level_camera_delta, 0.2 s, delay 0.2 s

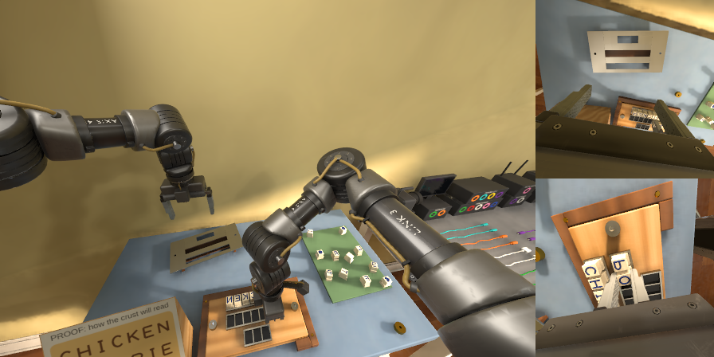R 9 606 238, 2 100 2, 19 2 -98, 21. L -240 396 422, 0 100 0, 98 0 19, 110. Base. Camera 660, 0 54 84, 100 0 0

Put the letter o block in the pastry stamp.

R501502502498500502479 L501500501 B500500500
